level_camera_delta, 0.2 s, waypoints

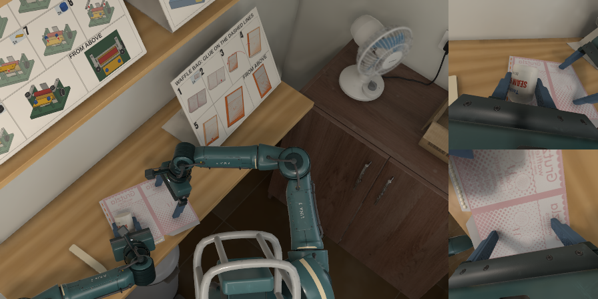R -60 1537 817, -23 96 -13, -49 0 87, 110. L -174 1497 707, -32 46 83, 93 0 36, 47. Base. Camera 1551, 6 84 54, 100 -7 0

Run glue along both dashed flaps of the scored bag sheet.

R500509500500500499501 L485493504500500500490 B500500500
